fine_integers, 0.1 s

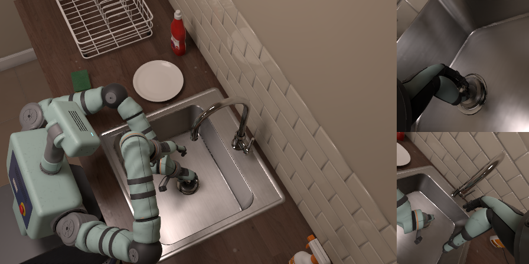R 477 -185 392, 0 0 -100, 100 0 0, 81, tips 13 -10 103, 18 89 104, 3 90 105. L 568 -152 18, 0 0 -100, -94 34 -1, 8, tips 8 -30 103, 19 -51 104, 3 -51 104. Camera 247 -764 1689, 24 42 -88, 89 -45 3
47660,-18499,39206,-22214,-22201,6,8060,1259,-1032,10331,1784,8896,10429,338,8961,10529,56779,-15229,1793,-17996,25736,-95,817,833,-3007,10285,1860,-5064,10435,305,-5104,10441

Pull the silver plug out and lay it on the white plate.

47756,-18541,39150,-22199,-22185,23,8060,1258,-1031,10331,1785,8896,10429,337,8961,10529,56638,-15243,656,-17961,25757,13,0,1333,-4007,9985,1760,-4264,10235,324,-4709,10344
